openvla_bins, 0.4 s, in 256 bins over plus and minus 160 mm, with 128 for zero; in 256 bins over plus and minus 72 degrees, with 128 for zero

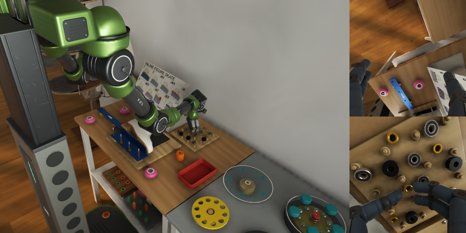R 99 79 1555, 2 90 44, 33 41 -85, 16, tips 0 -17 129, 12 16 131, -12 16 131. L -432 -334 1750, -2 83 56, 98 -8 16, 126, tips 0 75 145, 12 -74 147, -12 -74 147. Base. Camera 960, 3 -83 -56

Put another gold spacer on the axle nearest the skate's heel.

128 133 132 128 128 128 33 128 128 128 128 128 128 128 128 128 128 128 128 128 128 128 255 128 128 128 128 128 128 128 128 128 128 128 128
